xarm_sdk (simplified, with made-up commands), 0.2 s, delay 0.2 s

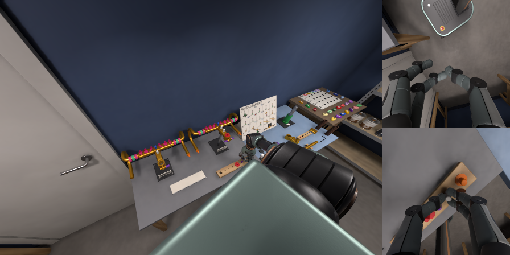R 244 -653 845, -6 -4 -100, -84 -54 7, 1, tips 0 -9 146, 12 9 147, -12 9 147. L 193 267 943, -2 -2 -100, -81 58 0, 8, tips 0 6 144, 12 -33 146, -12 -5 145. Base. Head -38 47. Camera 114 -50 1693, 54 -42 -73, -61 -79 0
right.set_servo_cartesian([244.3, -653.1, 844.6, 175.7, 0.0, -56.9])
right.set_gripper_position(7)
right.move_thumb(0.0, -9.1, 145.6)
right.move_index(11.5, 8.8, 146.9)
right.move_middle(-11.5, 9.4, 146.9)
left.set_servo_cartesian([192.5, 267.3, 943.4, 179.9, -1.5, -125.6])
left.set_gripper_position(53)
left.move_thumb(0.0, 5.8, 143.8)
left.move_index(11.5, -33.4, 146.5)
left.move_middle(-11.5, -5.0, 144.8)
base.move(0.0, 0.0, 0.0)
head.move(-37.7, 47.1)

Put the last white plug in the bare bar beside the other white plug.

right.set_servo_cartesian([243.2, -642.9, 882.3, 175.1, 0.3, -54.9])
right.set_gripper_position(0)
right.move_thumb(0.0, -6.6, 143.7)
right.move_index(11.5, 9.8, 144.9)
right.move_middle(-11.5, 5.7, 145.2)
left.set_servo_cartesian([192.4, 267.4, 943.5, 180.0, -1.5, -125.6])
left.set_gripper_position(47)
left.move_thumb(0.0, 5.3, 143.6)
left.move_index(11.5, -33.0, 146.4)
left.move_middle(-11.5, -4.5, 144.6)
base.move(0.0, 0.1, 0.0)
